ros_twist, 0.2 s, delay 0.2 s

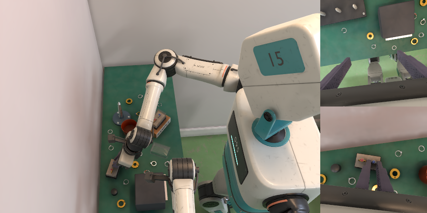R 542 -125 44, 42 -11 -90, -25 -97 -1, 16. L 321 99 181, 0 0 -100, 0 -100 0, 128. Base. Camera 391 417 1145, -3 -59 -80, -100 5 0

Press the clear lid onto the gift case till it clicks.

right_twist: {linear: {x: 0.000, y: 0.000, z: 0.049}, angular: {x: 0.00, y: 0.00, z: 0.00}}
right_gripper: {position: 0.024}
left_twist: {linear: {x: 0.000, y: 0.000, z: 0.000}, angular: {x: 0.00, y: 0.00, z: 0.00}}
left_gripper: {position: 0.128}
cmd_vel: {linear: {x: 0.000, y: 0.000}, angular: {z: 0.00}}
